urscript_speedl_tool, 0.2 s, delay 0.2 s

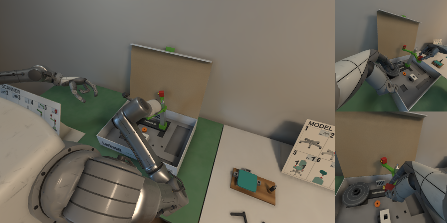R -87 636 617, -28 88 37, 78 -1 62, 7, tips 16 34 134, 17 66 135, 7 49 67, -11 46 60. L -391 601 686, 57 68 -46, -63 0 -77, 50, tips 13 -18 134, 25 -84 135, 7 -84 135, -11 -43 72. Base. Camera 1678, 1 72 70, 100 -2 0

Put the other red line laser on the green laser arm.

speedl(in_tool([-0.008, -0.003, 0.012, -0.07, 0.04, -0.03]), a=5) # right
rq_move(255) # right
set_thumb([0.000, 0.000, 0.000]) # right
set_index([0.000, 0.000, 0.000]) # right
set_middle([0.000, 0.000, 0.000]) # right
set_ring([0.000, 0.000, 0.000]) # right
speedl(in_tool([0.000, 0.000, 0.000, 0.00, 0.00, 0.00]), a=5) # left
rq_move(134) # left
set_thumb([0.000, 0.000, 0.000]) # left
set_index([0.000, 0.000, 0.000]) # left
set_middle([0.000, 0.000, 0.000]) # left
set_ring([0.000, 0.000, 0.000]) # left
set_base([0.000, 0.000, 0.00])
